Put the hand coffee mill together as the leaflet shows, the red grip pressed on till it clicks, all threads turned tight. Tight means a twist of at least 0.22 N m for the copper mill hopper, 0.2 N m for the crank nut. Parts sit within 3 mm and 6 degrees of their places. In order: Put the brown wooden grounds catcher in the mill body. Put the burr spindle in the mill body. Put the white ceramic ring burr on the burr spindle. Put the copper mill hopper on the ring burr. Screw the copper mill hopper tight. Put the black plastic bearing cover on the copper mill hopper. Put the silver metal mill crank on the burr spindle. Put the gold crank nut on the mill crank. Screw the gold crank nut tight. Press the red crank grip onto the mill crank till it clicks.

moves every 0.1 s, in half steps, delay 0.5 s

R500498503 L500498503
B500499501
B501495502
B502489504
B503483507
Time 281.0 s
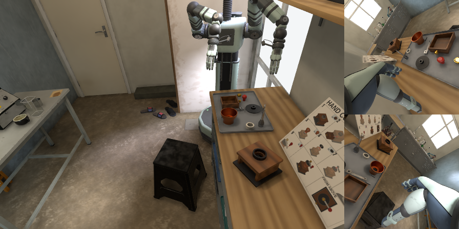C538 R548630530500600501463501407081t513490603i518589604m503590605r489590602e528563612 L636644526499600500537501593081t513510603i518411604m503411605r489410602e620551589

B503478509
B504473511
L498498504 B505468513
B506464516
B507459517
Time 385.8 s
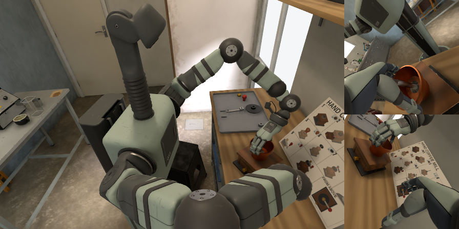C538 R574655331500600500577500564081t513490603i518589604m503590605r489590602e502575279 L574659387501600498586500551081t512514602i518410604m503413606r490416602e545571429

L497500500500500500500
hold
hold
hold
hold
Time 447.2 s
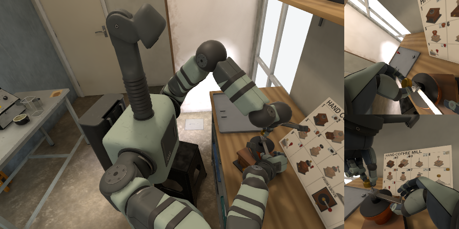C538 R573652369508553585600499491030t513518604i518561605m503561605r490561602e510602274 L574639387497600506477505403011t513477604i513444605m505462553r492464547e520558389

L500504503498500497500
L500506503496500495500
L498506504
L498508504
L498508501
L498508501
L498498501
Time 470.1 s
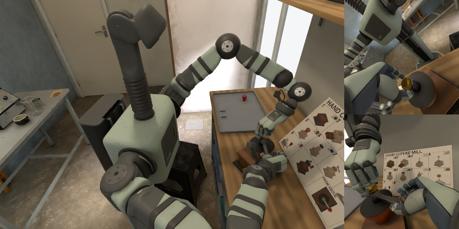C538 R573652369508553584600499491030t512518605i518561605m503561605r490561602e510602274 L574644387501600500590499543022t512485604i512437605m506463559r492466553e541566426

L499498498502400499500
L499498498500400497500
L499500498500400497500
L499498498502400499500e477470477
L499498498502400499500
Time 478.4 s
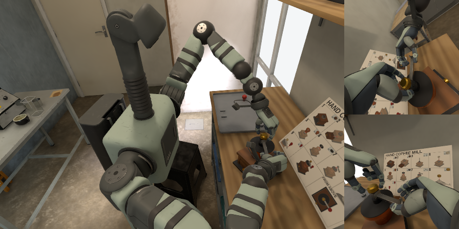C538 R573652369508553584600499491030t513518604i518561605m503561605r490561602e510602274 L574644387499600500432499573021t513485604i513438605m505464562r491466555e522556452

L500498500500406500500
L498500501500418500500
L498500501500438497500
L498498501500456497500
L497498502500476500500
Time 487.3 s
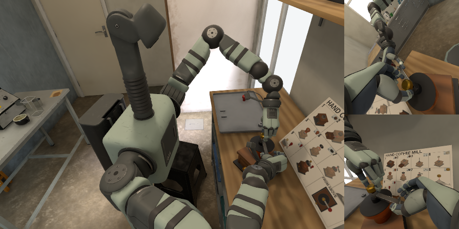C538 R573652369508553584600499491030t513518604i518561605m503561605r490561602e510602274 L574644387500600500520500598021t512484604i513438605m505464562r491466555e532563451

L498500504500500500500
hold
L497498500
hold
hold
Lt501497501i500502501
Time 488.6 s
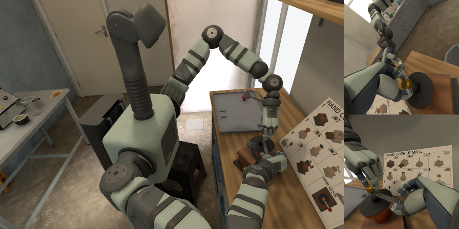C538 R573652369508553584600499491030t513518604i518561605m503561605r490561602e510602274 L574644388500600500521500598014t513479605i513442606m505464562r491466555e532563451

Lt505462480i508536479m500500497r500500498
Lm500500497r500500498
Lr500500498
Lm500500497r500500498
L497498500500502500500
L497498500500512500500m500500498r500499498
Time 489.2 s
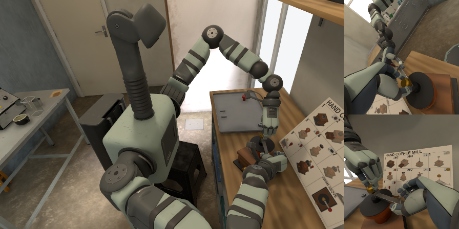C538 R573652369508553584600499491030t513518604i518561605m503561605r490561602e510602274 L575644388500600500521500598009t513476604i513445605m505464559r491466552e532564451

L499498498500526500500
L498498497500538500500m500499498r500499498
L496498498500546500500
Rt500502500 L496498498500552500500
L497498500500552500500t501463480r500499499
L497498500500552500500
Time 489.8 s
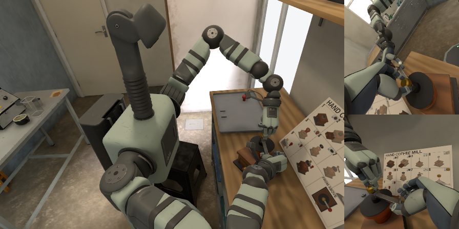C538 R573652369508553584600499491031t513517605i518561605m503561605r490561602e510602274 L575644388500600500527500596009t513476604i513445605m505464555r491466549e533564449

Rt499504499 L494498499500550500500
L494498499500542500500t497464480i508537478
Rt499505499 L496498501500532500500
L496498501500522500500
Rt499506499 L496498501500514500500t494464481
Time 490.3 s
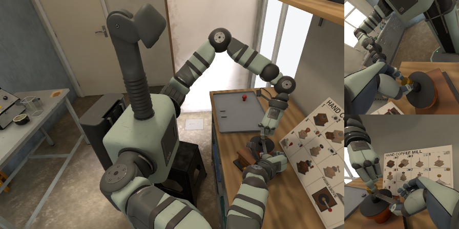C538 R573652369508553584600499491032t513516605i518561605m503561605r490561602e510602274 L575644388500600500566500575009t519475604i512445605m505463553r491465547e539565439

L496498501500508500500
Rt499507499
Lt492464480i507537477
hold
hold
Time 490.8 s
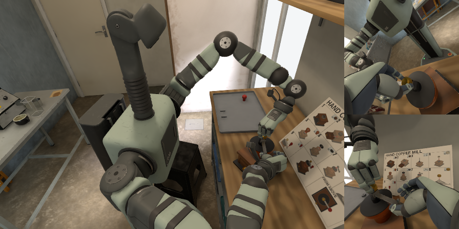C538 R572652369508553585600499491032t513516605i518561605m503561605r490561602e510602274 L575644387500600500586500552008t521474604i512445605m505463553r491464547e541566431

Rt499507499
Lt492464480i507538477
hold
Rt499506500
Lt492464480
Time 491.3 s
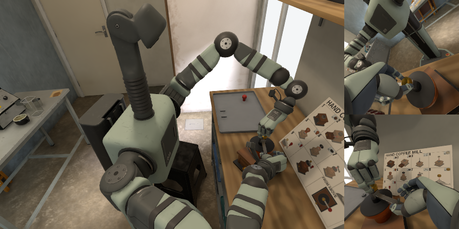C538 R572652369508553584600499491031t513517604i518561605m503561605r490561602e510602274 L575644388500600500587500550008t520475604i513445605m505463553r491464547e541566431

hold
hold
Lt495471487i506531485
Rt499506498 Lt497490497i502511497
Lt501500500i500499500
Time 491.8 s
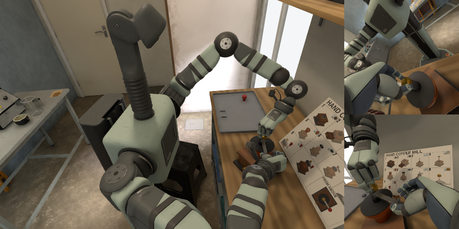C538 R572652369508553584600499491030t512518605i518561605m503561605r490561602e510602274 L575644388500600500587500550008t519475604i513445605m505463553r491464547e541566431

L497496500t501500500
Rt500504499 L498490501i500499500
Rt500501500 L497482500t499500500
Rt501498501 L497472500t499502499i500498500
Rt501496501 L497464500t497508499i500494500m500501503r500501502
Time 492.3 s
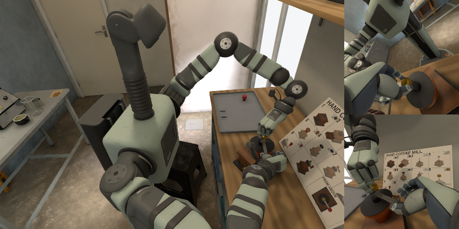C538 R572652369508553584600499491029t512519605i518561605m503561605r490561602e510602274 L575644388500600500587500550010t518476604i512444605m505463553r491464547e541566431

Rt501496501 L497458500t496510500i500490500m500500505r500501504
R496498498 L497458500i500493500m500500506r500501504
R496490488t500498500 L498474501t497504501i500497500m500500505r500501505
R496482475 L497490500m500500505r500501504
R495478461 Lr500501504
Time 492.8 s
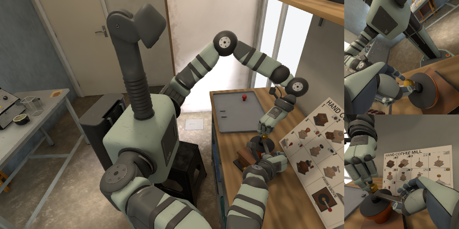C538 R573652369508553584600499491026t512522604i518561605m503561605r490561602e510602274 L575641388500600500587500550013t518478604i512442605m505463553r491464547e540565432

R492480450 Lr500500502
R491486439
R490496427
R490506414
R489514410
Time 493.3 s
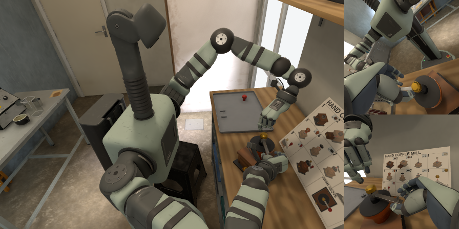C538 R572650366508553584600499491030t513518604i518561605m503561605r490561602e508601272 L574633388500600500587500550026t514488605i512434605m505463560r491466553e538563433

R492512423
R495510444
R496506462
R496504475e484512489
R496500488
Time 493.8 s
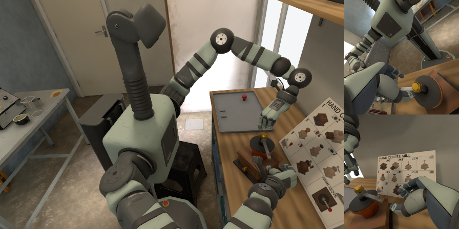C538 R570649346508553584600499491030t512518604i518561605m503561605r490561602e493600259 L574633388500600500587500550026t513488605i512434605m505463562r491466555e538563433

hold
R498498501
hold
hold
hold
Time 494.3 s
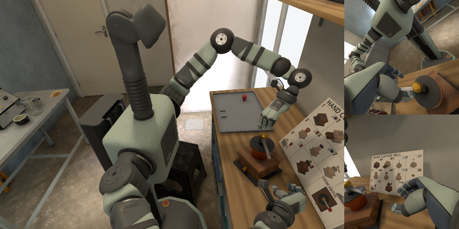C538 R569651334508553585600499491030t512518604i518561605m503561605r490561602e486603255 L574633387500600500587500550026t513488605i512434605m505463562r491466555e538563433

hold
hold
L498498504
hold
hold
L498500501
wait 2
Lt499502500i501497501m500500504
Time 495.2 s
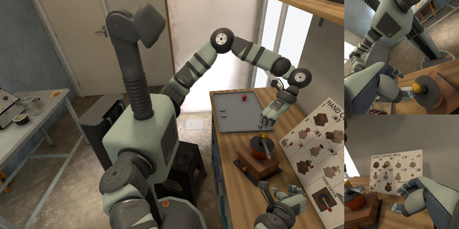C538 R569651333508553585600499491030t512518604i518561605m503561605r490561602e486603255 L574633388500600500587500550026t513488605i512434605m505463562r491466555e538563433

Lt499509500i503489501m499496519
Lt499517500i504482500m498480536
Lt500520499i506483499m498454538
Lt500515498i505487498m499455525
Lm502467507
Lm502484499
hold
L498500504500498500500t500498501i501502501m501502500
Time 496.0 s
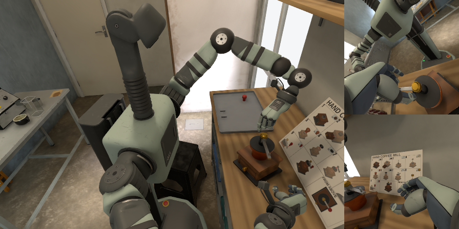C538 R569651334508553584600499491030t512518604i518561605m503561605r490561602e486603255 L575633388500600500587500550041t512495605i515424607m504460581r491466555e538563433

L502502519500490500500t500495501i500505501m500508500
L505504539500478500500t500492501i500509501m500511500
L509508564500464500500t500489501i500510500m500511500
L513512583499454498500t500490500i500510499m500511500
L515516602499444498500i500510499m500505500
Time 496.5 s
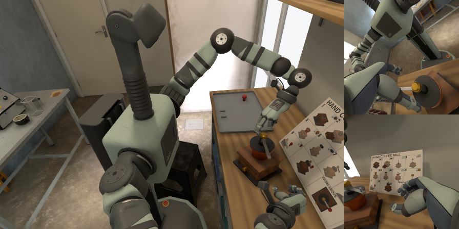C538 R569651334508553584600499491030t512518604i518561605m503561605r490561602e486603255 L575633388500600500587500550081t512510603i519412605m505411605r491466555e538563434

L519520614500436500500i500504500m500505500e466512584
L520526618501432502500t500497498i500504500m500504500e465518582
L520530618502432499500i500503500e464522575
L520532618502432499500t500495500
L520534618502430499500t500495500i500502500m500502500
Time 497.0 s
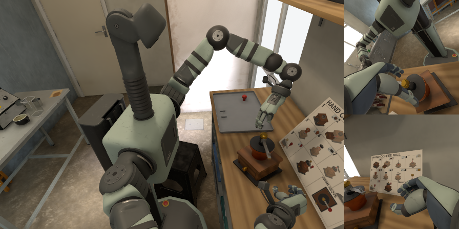C538 R569651334508553585600499491030t512518604i518561605m503561605r490561602e486603255 L578635403500600500568500573059t512497607i520426605m505427605r491466555e532562448

L521536620502430499500t501482498i500509499m500509498r500500499
L521538620502430499500t500498500i501500500m501500500r500500501
L521538620501430502500i500498500m500498500
L521536620501430502500r500500501e480530533
L521536620502430499500e490522520
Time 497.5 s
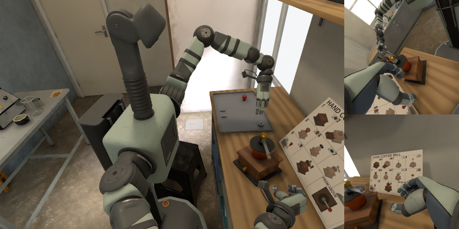C538 R569651334508553584600499491030t512518604i518561605m503561605r490561602e486603255 L583643432500600499517501599049t512493604i520431605m505431605r491466555e524566465

L521536620502430499500e497522515
L520536618502430499500e507524512
L520538618502430499500e518526507
L521538620502430499500e526530501
L521536620502430499500e533538500
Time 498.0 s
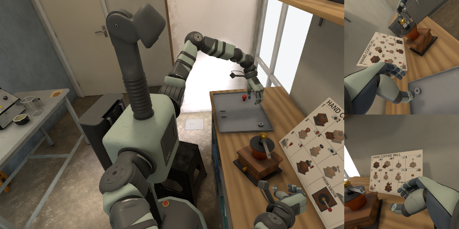C538 R569651334508553584600499491030t512518604i518561605m503561605r490561602e486603255 L590654468499600499447500585044t512489604i520432605m505432605r491466556e515576480

L520536618502430499500
L521536610502434499500
L514534580500450500500
L506532548500470500500
L501528522502486499500
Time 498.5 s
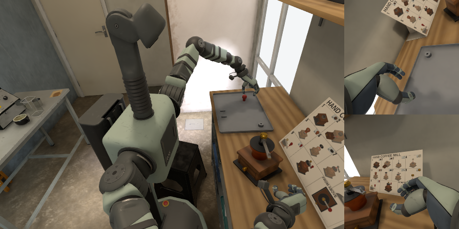C538 R569651334508553584600499491030t512518604i518561605m503561605r490561602e486603255 L596665501500600499406500535045t512489604i520432605m505432605r491466556e519584482

L499524508502494499500
L498520501
L496518498
L496510498
L498502497
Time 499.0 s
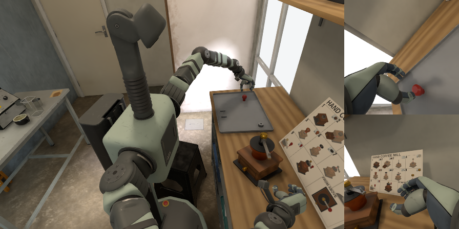C538 R570651334508553584600499491030t512518604i518561605m503561605r490561602e486603255 L601674522500600499400500492045t512489604i520432605m505432605r491466556e523596484

hold
hold
hold
hold
hold
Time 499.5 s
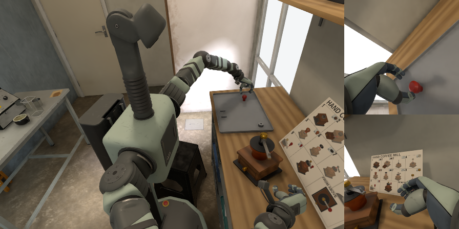C538 R570651334508553584600499491030t512518604i518561605m503561605r490561602e486603255 L601680524500600500401500489045t512489604i520432605m505432605r491466556e524600484

L496496495
hold
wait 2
L493502498500498500500
L489508496
L489514496
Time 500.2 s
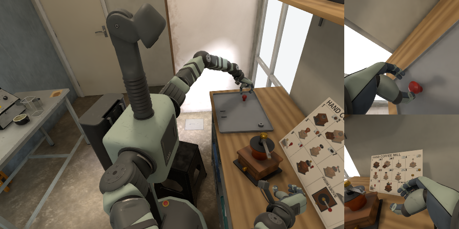C538 R570651334508553584600499491030t512518604i518561605m503561605r490561602e486603255 L601680523500600500401500489045t512489604i520432605m505432605r491466556e524600484

L493518498
L494522499501500502500
L497520500
L497514500
L496510498
hold
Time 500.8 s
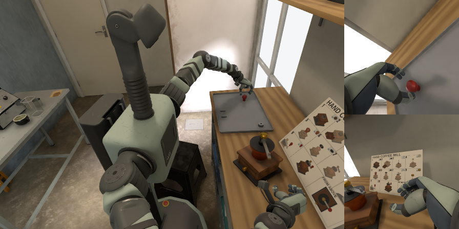C538 R569651334508553584600499491030t512518604i518561605m503561605r490561602e486603255 L600682523500600500401500488045t512489604i520432605m505432605r491466556e524601485

hold
hold
Lt500496500i500504500m500503500
Lt500492500i500507500m500506500
Lt500489500i500510500m500510500
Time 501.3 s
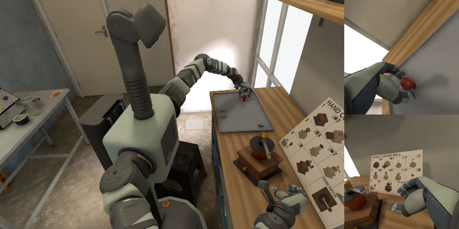C538 R570651334508553584600499491030t512518604i518561605m503561605r490561602e486603255 L599687523499600500401499488045t512489604i520432605m505432605r491466556e525604485

Lt500489500i500511500m500511500
Lt501500500i500501500m500501500
Lt501496499i500501500m500501500r500500499
Lt501490497i500502499m500502498r500500497
Lt501488497i499505499m500504498
hold
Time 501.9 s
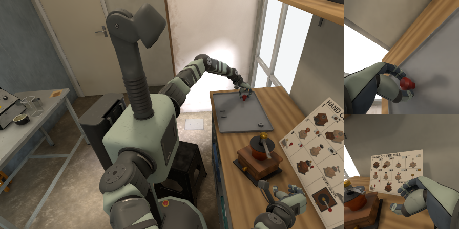C538 R570651334508553584600499491030t512518604i518561605m503561605r490561602e486603255 L599687523499600500401499488033t512483604i520438605m505437605r491466556e525604485

Li499507499m500506499r500500498
Lr500500498
Lt500490498r500500498
Lr500500498
hold
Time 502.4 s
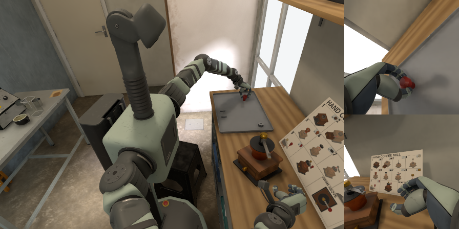C538 R570651334508553584600499491030t512518604i518561605m503561605r490561602e486603255 L599687523499600500401499488024t513478604i520441605m505441604r491466553e525604485

Lr500499498
hold
hold
Lr500499498
Le489508508
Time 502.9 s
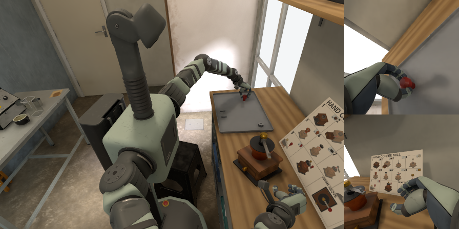C538 R570651334508553584600499491030t512518604i518561605m503561605r490561602e486603255 L599687523499600500401499488024t513479604i520442605m505442605r491466551e525604485

hold
Le483512511
hold
Le487516510
hold
L496498498e492514506
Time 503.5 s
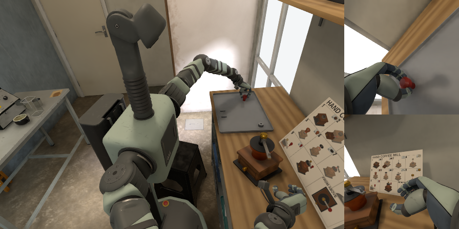C538 R570651334508553584600499491030t512518604i518561605m503561605r490561602e486603255 L599687523500600500401500488024t513478604i520442605m505442605r491464547e523605486

Le495518506
hold
Le500512503
hold
Le500512503
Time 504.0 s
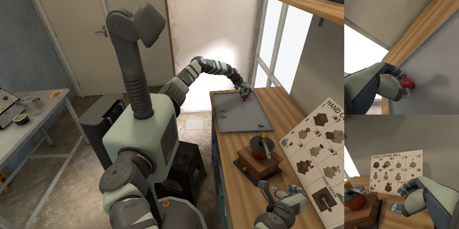C538 R570651334508553584600499491030t512518604i518561605m503561605r490561602e486603255 L599687523500600500401500488024t513479604i520442605m505442605r491464547e520609488

L498496497
L496490498
L498478497
L496468495
L497464492
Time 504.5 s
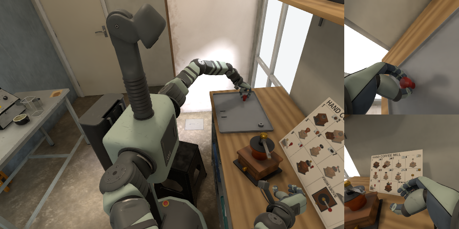C538 R570651334508553584600499491030t512518604i518561605m503561605r490561602e486603255 L599687523499600500401499488024t512479604i520442605m505442605r491464547e519612489

L493462478
L489458456500502500500
L485454424t502489498m500504499r500499499e452532519
L480450395500504500500e448532517
L475446381500504500500
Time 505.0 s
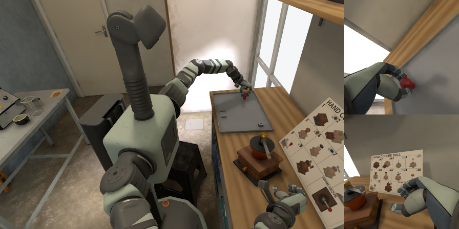C538 R570651334508553584600499491030t512518604i518561605m503561605r490561602e486603255 L599682522499600500401499488024t512479604i520442605m505442605r491464547e517612490

L475444378500504500500
L478442376500504500500
L478446376500504500500
L478448376500504500500
L477448374498504501500
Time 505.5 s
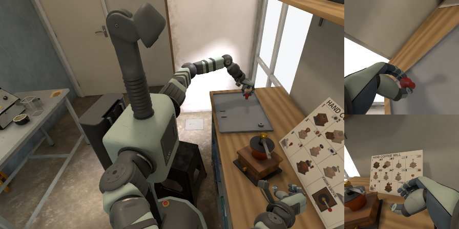C538 R569651334508553584600499491030t512518604i518561605m503561605r490561602e486603255 L596672504500600500400500490024t513478604i520442605m505442605r491464546e507618494

L477448374497504500500
L475448375497504500500
L477448377498504501500
L477448377498504501500
L477448377500504500500e554392446
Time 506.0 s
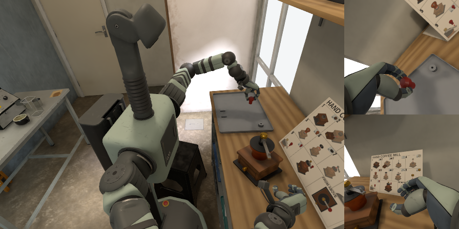C538 R570651334508553584600499491030t512518604i518561605m503561605r490561602e486603255 L590656468500600501400500494024t513478604i520442605m505442605r491463546e508616493

L475448375500504500500e542370430
L477446377498504501500e527360414
L476448380498504501500e522378403
L476448380
R497500500 L477450377500504500500e509410387
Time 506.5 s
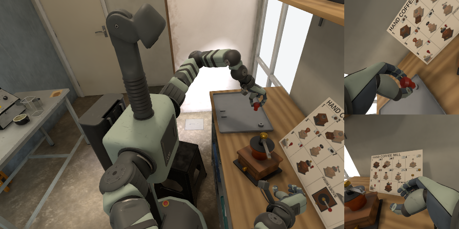C538 R570651334508553584600499491030t512518604i518561605m503561605r490561602e486603255 L585644438500600500400500497024t513478604i520442605m505442605r491463546e519601488

L479448377e501422386
L478446379499504498500t500490497
L476450380499504498500
L477454384498504501500
L483472405498504501500
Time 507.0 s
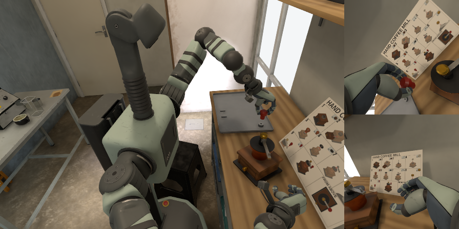C538 R569651334508553584600499491030t512518604i518561605m503561605r490561602e486603255 L578629402500600501400500501024t513478604i520442605m505442605r491463546e527563458

L487500434
L492532466
L496560491
L498566501
L500556503
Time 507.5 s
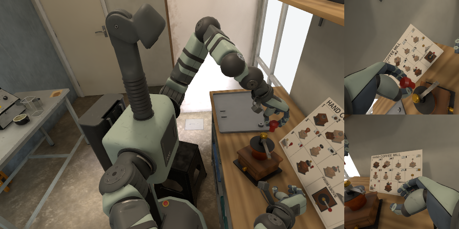C538 R569651333508553585600499491030t512518604i518561605m503561605r490561602e486603255 L573618371500600501400500505024t513478604i520442605m505442605r491463546e525551431

L498542504
L497532502500502500500
L497518502e515512496
Le512508499
hold
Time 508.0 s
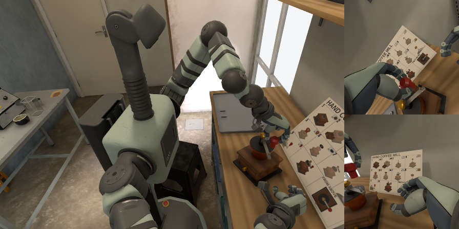C538 R569651333508553584600499491030t512518604i518561605m503561605r490561602e486603255 L572631366500600500400500505024t513478604i520442605m505442605r491463546e530554424

hold
hold
hold
hold
hold
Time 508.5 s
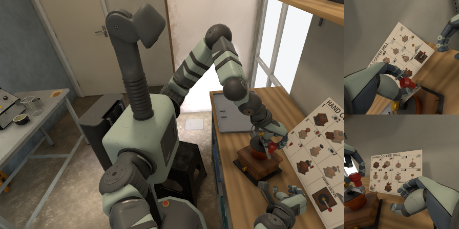C538 R569651333508553585600499491030t512518604i518561605m503561605r490561602e486603255 L572636366500600500400500506024t513478604i520442605m505442605r491463546e533556423

L499500506
hold
L499500506
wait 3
L494502502498500494500
L492506503497500490500
